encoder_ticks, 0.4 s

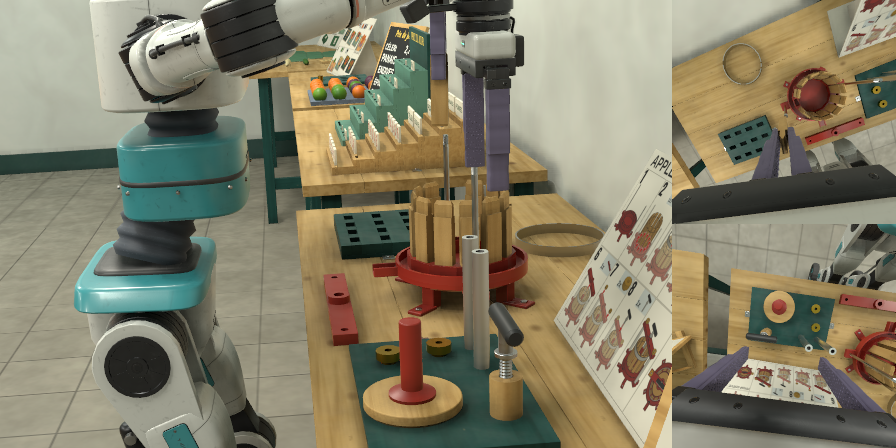R joints 112 67 -97 94 100 -103 27, 450 -400 303, 0 0 -100, -1 100 0, 128. L joints 113 31 -90 86 -70 103 46, 475 145 361, -1 0 -100, -21 -98 0, 15. Torso joints 376. Base. Camera 229 -1552 554, 3 97 -26, 100 -4 -5
3325,2806,943,3113,3183,880,2355,128,3333,2395,1020,3031,1246,3216,2569,15,376,0,0,2048

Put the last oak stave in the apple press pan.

3326,2806,944,3113,3183,880,2355,128,3270,2316,981,3032,1201,3118,2764,0,376,0,0,2048
